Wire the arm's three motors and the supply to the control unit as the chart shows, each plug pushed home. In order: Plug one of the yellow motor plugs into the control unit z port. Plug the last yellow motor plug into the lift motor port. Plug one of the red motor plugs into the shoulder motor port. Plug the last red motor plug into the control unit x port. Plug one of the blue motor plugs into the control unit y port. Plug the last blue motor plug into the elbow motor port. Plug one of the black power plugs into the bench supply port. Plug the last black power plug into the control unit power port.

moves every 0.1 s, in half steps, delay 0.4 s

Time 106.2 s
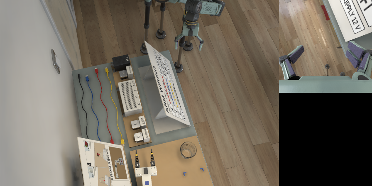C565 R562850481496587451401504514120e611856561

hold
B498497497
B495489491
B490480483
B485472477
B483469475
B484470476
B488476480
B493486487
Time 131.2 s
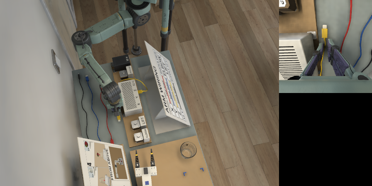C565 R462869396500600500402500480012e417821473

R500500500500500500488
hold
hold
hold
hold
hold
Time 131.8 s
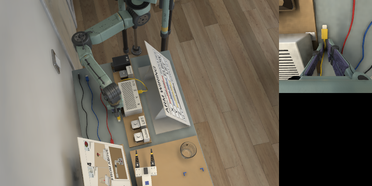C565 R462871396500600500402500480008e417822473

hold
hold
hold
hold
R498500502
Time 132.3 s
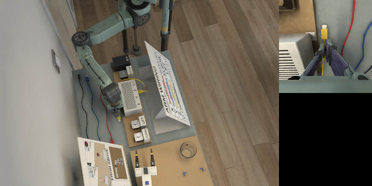C565 R462871396500600500402500480003e417822473

hold
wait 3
R494500501500508500500
R490498502500514500500
R486498502500516500500
R488498502500516500500
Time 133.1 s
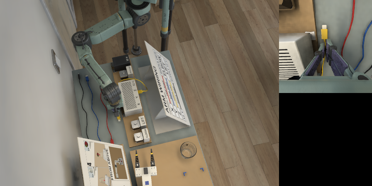C565 R461871396500600500402500480003e417822474

R492500501500512500500
R496500501500506500524
hold
hold
hold
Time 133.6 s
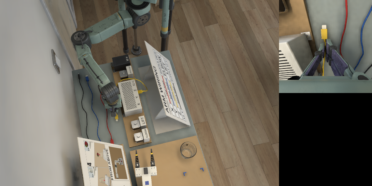C565 R459871397500600500400500492003e416822475

hold
hold
R500498498
R501484494
R500472488e508478488
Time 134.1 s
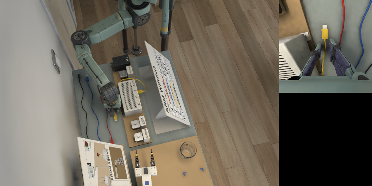C565 R458871397500600500400500494027e416822475

R501472482
R500482478
R501492482
R500496490
R499498496
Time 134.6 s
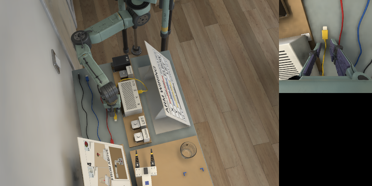C565 R459867395500600500400500493027e417819473

hold
hold
hold
hold
R501500494500498502494
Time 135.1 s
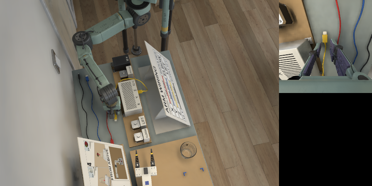C565 R459865392500600500400500493027e419818471

R502504489
R503512491500498500500
R502520498
R500522500
R500520502
R500512500
R500504500
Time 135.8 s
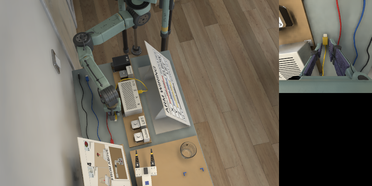C565 R459867390500600500400500492021e419819470

hold
R502500500500500500479
R500500500
hold
hold
hold
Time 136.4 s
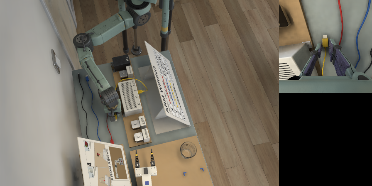C565 R459870390500600500400500492021e419821470

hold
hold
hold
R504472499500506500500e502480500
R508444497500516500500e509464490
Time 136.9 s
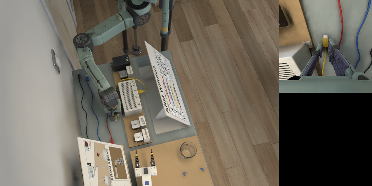C565 R459870390500600500400500492015e419821470

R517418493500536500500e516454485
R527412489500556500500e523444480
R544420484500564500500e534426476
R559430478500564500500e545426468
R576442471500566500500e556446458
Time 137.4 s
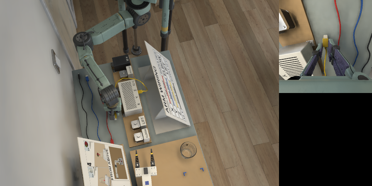C565 R461860389500600500400500506016e421815469

R586454469500566500500e561466451
R589472473502564498500e561476453
R593488474503566495500e560484458
R594510480505566493500e552500461
R593524484505564491500e541514467
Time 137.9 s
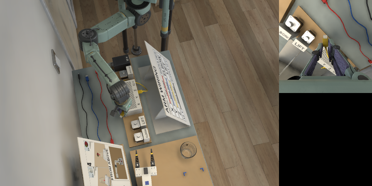C565 R477842384500600501420499560015e433800460

R579530489504554489500e530516475
R561522492502542489500
R538512496501526494500
R518506499499514496500
R506504499
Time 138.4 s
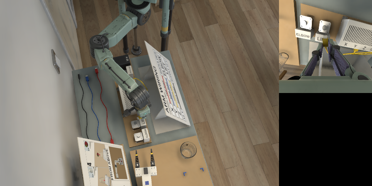C565 R501845379507600503465499594015e446800450

hold
hold
hold
hold
hold
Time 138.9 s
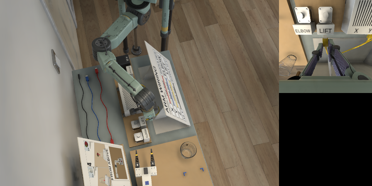C565 R506846378510599502477500597015e448801449

hold
R511520504499500506500
R519542507498500511500
R515554504498502512500e509510492
R504554501498506514500e509506494
R498540498498506511500e504506497
R496526499e500506498
R489512498
R483506497
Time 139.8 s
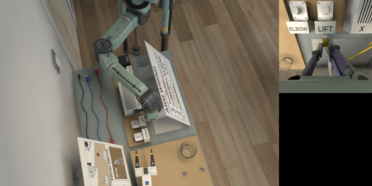C565 R509855379503600501479499598015e450803447

R479502495
R473502494
R472502492
R475502494
R483502495
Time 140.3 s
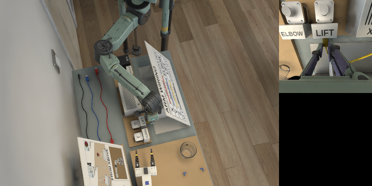C565 R508860379501600500480500598015e449804447

R489502498
R489502498
hold
hold
R489490498500500500500
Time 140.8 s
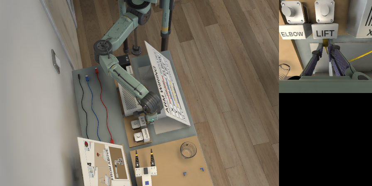C565 R508860379502600501479500598015e449805447

R496476499502500498500
R496458501501500494500
R494446501500500490500e495478507
R488450498503500491500
R481460495501500496500
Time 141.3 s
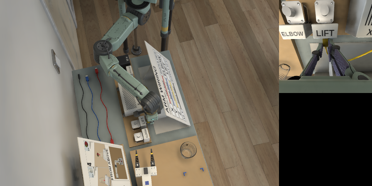C565 R508858379503600501480499598015e448805447

R485476494
R491488497
hold
hold
hold
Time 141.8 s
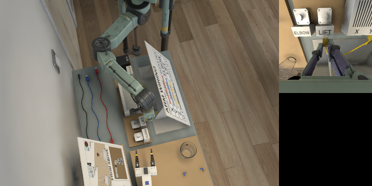C565 R505847378509600502479500598015e447801449

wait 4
R515512504500498502500
R527526506500496502500
R523542504497496509500
R511548502496500513500e507506495
R502542502498504511500e506502497
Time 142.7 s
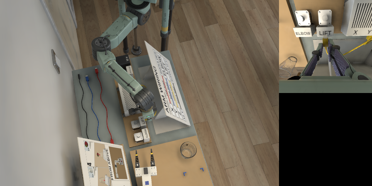C565 R506847378509600502479500598015e448801449

R498532500499504506500
R496522499
R493512497498500502500
R488506498
R483502497
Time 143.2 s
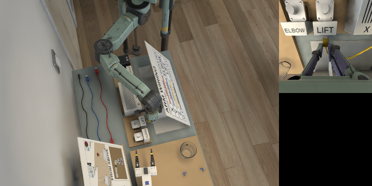C565 R509858379501600501479500598015e450803447

R479500495
R477500494
R479502495
R487502496
R496502499
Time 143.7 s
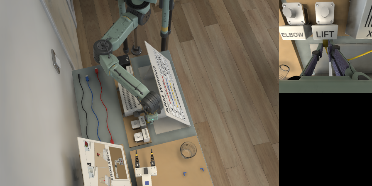C565 R507860378501600500479500598015e448804447

R502502502
R504502501500500502500
hold
hold
R498500500500500500514
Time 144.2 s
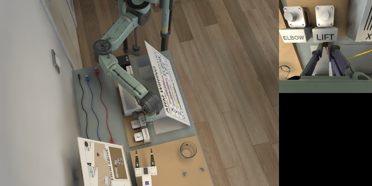C565 R506860378500600500479500598015e448805448

R498500500500500500512
hold
R500496500502500498500
R506476501503500493500
R512452502502500489500e501482504
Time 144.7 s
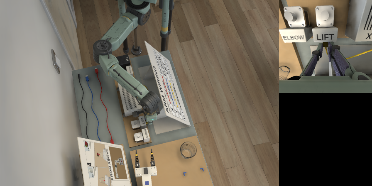C565 R506860378499600500479500598019e448804448

R500436500502500488500e495478509
R478434500504502487500e486482514
R453450520503514491500e461480531
R435468545500528498500e436476551
R428482565500538502500e422480568
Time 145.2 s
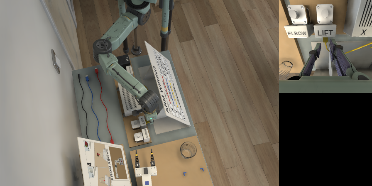C565 R507851378506600501479500598027e448802448

R425486575500542502500e423480574
R426490579503542504500e426482581
R424492582503544504500e433480586
R424496580502544502500e440482589
R424498580502544502500e445484594
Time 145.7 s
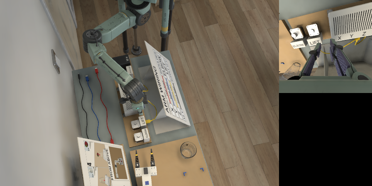C565 R491843390509600499504500600027e432796462

R423498582505544503500e453484595
R424500582505546503500e460486598
R426500579504544501500e466488599
R424504582502544502500e469496603
R426510579502544502500e467526593
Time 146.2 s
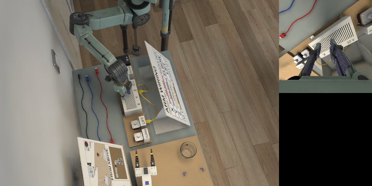C565 R470841412506600497543500590027e416792487

R428520577505544503500e470536588
R427534575504546501500e481528590
R429544575504546501500e490516595
R431550572504544501500e495516592
R435552570504542501500e499520589
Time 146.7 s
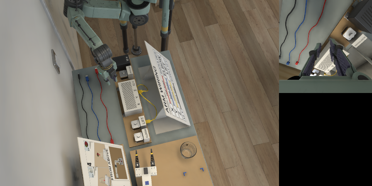C565 R451843432503600497575500566027e407795513

R445544560504536501500e502516575
R455534548504530501500e505510556
R472522529502518502500
R486512513500510502500
R495504505
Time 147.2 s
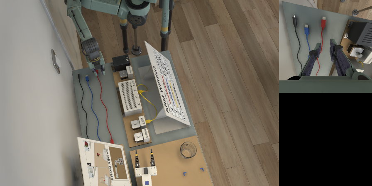C565 R434856450501600499594499533027e405800537

hold
hold
hold
hold
R502516510500498500494
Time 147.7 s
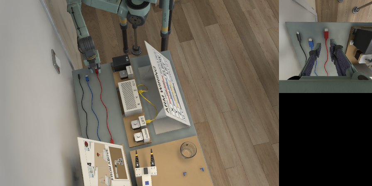C565 R430859455500600500597500524027e406801542

R501532520
R501534518500498500500
R500528510
R500524502
R500524500
R500522500e500504498
R500518500
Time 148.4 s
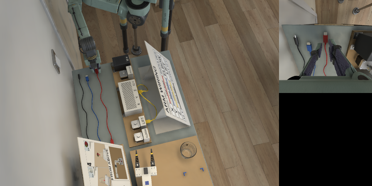C565 R430864458500600500597500525021e405804545

R500510500
hold
hold
R500500500500500500479
hold
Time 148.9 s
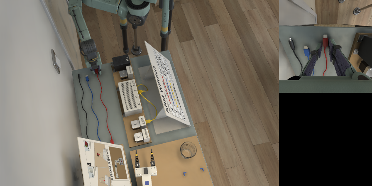C565 R430870458500600500597500525021e405806545

hold
hold
hold
hold
hold
hold
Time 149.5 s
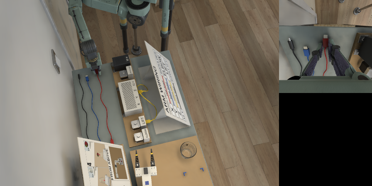C565 R430870458500600500597500525016e405806545

R509474494500492500500
R522446486500482500500
R540430471502468500500
R558424458502454500500e497462434
R565422453500448500500e501460423
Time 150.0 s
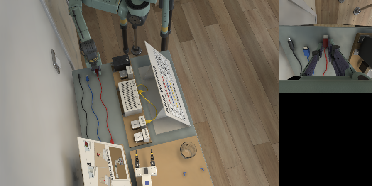C565 R430868457500600500596500527015e405805544

R567420452500446500500e503466420
R569420452500446500500e506470416
R569424454500444500500e510472417
R573430461500440498500e513478421
R577446473499438496500e512488429
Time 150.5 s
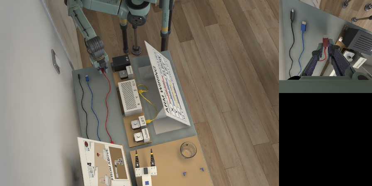C565 R445848447500600500578500562015e405796528

R585486502497436494500
R588526532497438492500
R587546548498438490500
R588550552500438490500e493546469
R577546548500444490500e497540470
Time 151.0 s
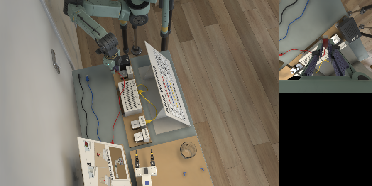C565 R465834440501600500534500594015e408793508

R564538540501454492500
R541524526501470494500
R520512513501486496500
R509504505502494498500
R502502502
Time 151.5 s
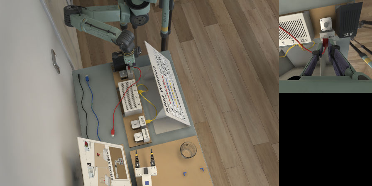C565 R486845452508600501483500599015e407803500

hold
hold
hold
hold
hold
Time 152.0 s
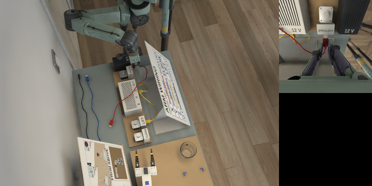C565 R488847454510599503476500597015e407805498

R511520502499502504500
R519542505497502509500
R515554504496502513500e512488476
R504552501496500515500e509486480
R498540500498500511500e506494487
R496524499e500504498
R489512498
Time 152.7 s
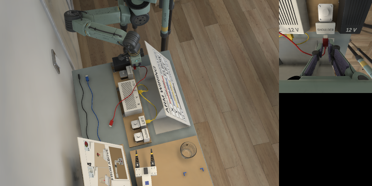C565 R491852455506600502477500597015e408804495

R483504497
R479500495
R477502494
R481502495
hold
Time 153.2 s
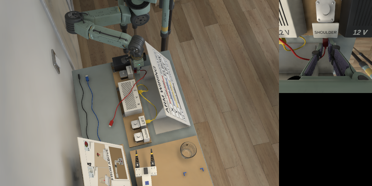C565 R489860454500600500477500597015e408805495

R496502499
R502502500
R502502500
hold
R500500500
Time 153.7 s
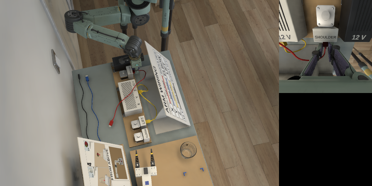C565 R488860454501600501477500597015e407806496

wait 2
R500500500500500500514
R498500500500500500512
hold
R500496500500500498500
R508476501501500494500
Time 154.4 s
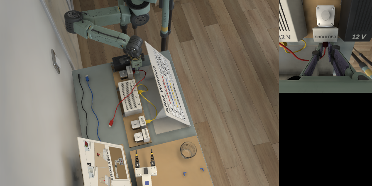C565 R488860454500600500477500597015e408805495

R512452502502500489500
R498436498502500488500e495492521
R478432490504498487500
R465448459503486493500
R459468428500472500500e506502477
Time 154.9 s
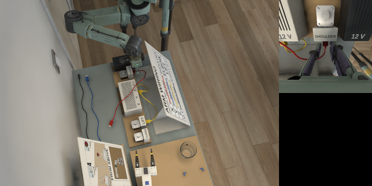C565 R489857454503600501477500597027e408805496

R460482407498464502500e517474469
R458486397499460504500e521474458
R460492397497458505500e525476453
R462496393495456505500e527476453
R459498391495458505500e528486449
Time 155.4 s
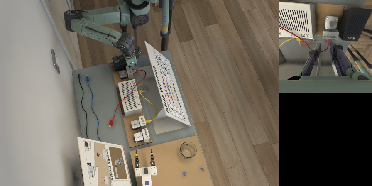C565 R482843444509600503465500594027e408803495

R460502393495458505500e529504442
R460512393495456505500e529516440
R462522397495456505500e529520442
R465536402495458505500e528524449
R466548406492460503500e527526453
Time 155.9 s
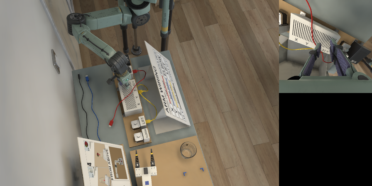C565 R472841416505600504433500574027e415800482

R470548418494464503500
R475538433494470503500
R484526456494480503500
R492514477496490503500
R497506492
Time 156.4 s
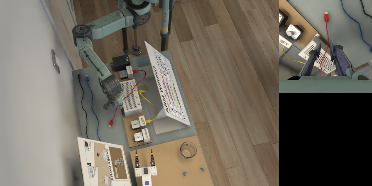C565 R463849391502600502410501544027e423806468

hold
hold
hold
hold
R493512497515506493500
